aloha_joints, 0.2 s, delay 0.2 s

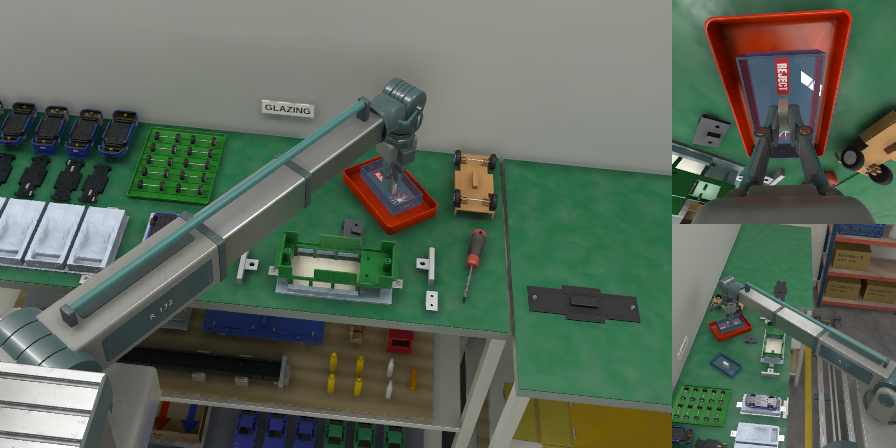R joints 36 89 192 192 0 -89 109, 736 -493 52, 0 0 -100, 58 -81 0, 10. Torso joints 599. Base. Camera -562 -425 1337, 67 2 -74, 9 -99 5
[0.623, 1.559, 0.192, 0.192, -0.001, -1.560, 1.894, 0.11, 0.599, 0.000, 0.000, 0.000]

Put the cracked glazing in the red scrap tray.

[0.623, 1.535, 0.192, 0.192, -0.001, -1.535, 1.894, 0.09, 0.599, 0.000, 0.000, 0.000]
